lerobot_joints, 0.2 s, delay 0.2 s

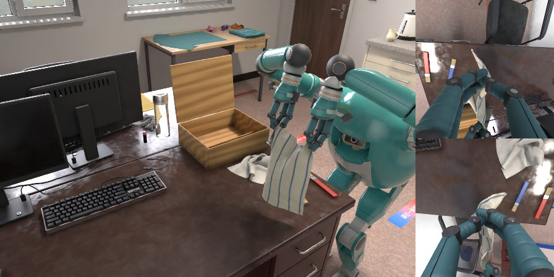R joints 146 49 -72 81 102 -105 -114, 549 -48 312, 24 0 -97, -97 -1 -24, 0, tips 0 -3 143, 12 -7 142, -12 5 147. L joints 146 57 -73 86 -76 104 63, 549 100 316, 25 0 -97, 97 1 25, 0, tips 0 -3 143, 12 -3 146, -12 -4 147. Torso joints 323. Base. Camera 1256 599 810, -48 -72 -51, -83 55 1
{"right_j1.pos": 145.7, "right_j2.pos": 48.8, "right_j3.pos": -71.6, "right_j4.pos": 80.8, "right_j5.pos": 101.8, "right_j6.pos": -104.6, "right_j7.pos": -114.4, "right_grip.pos": 0, "right_thumb_x.pos": 0.0, "right_thumb_y.pos": -2.5, "right_thumb_z.pos": 142.9, "right_index_x.pos": 11.5, "right_index_y.pos": -6.9, "right_index_z.pos": 142.1, "right_middle_x.pos": -11.5, "right_middle_y.pos": 4.5, "right_middle_z.pos": 146.6, "left_j1.pos": 145.9, "left_j2.pos": 57.3, "left_j3.pos": -73.2, "left_j4.pos": 86.1, "left_j5.pos": -76.4, "left_j6.pos": 103.6, "left_j7.pos": 63.5, "left_grip.pos": 0, "left_thumb_x.pos": 0.0, "left_thumb_y.pos": -2.6, "left_thumb_z.pos": 143.2, "left_index_x.pos": 11.5, "left_index_y.pos": -2.7, "left_index_z.pos": 146.5, "left_middle_x.pos": -11.5, "left_middle_y.pos": -4.1, "left_middle_z.pos": 146.8, "t1.pos": 323.3, "forward.pos": 0.0, "left.pos": 0.0, "turn_left.pos": 0.0}

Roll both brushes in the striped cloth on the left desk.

{"right_j1.pos": 145.7, "right_j2.pos": 48.8, "right_j3.pos": -71.6, "right_j4.pos": 80.8, "right_j5.pos": 101.8, "right_j6.pos": -104.6, "right_j7.pos": -114.4, "right_grip.pos": 0, "right_thumb_x.pos": 0.0, "right_thumb_y.pos": 19.2, "right_thumb_z.pos": 128.5, "right_index_x.pos": 11.5, "right_index_y.pos": -18.9, "right_index_z.pos": 134.3, "right_middle_x.pos": -11.5, "right_middle_y.pos": -17.8, "right_middle_z.pos": 134.1, "left_j1.pos": 145.8, "left_j2.pos": 57.3, "left_j3.pos": -73.2, "left_j4.pos": 86.1, "left_j5.pos": -76.4, "left_j6.pos": 103.5, "left_j7.pos": 63.4, "left_grip.pos": 0, "left_thumb_x.pos": 0.0, "left_thumb_y.pos": -25.8, "left_thumb_z.pos": 126.2, "left_index_x.pos": 11.5, "left_index_y.pos": 19.4, "left_index_z.pos": 133.7, "left_middle_x.pos": -11.5, "left_middle_y.pos": 18.5, "left_middle_z.pos": 133.4, "t1.pos": 323.3, "forward.pos": 0.0, "left.pos": 0.0, "turn_left.pos": 0.0}
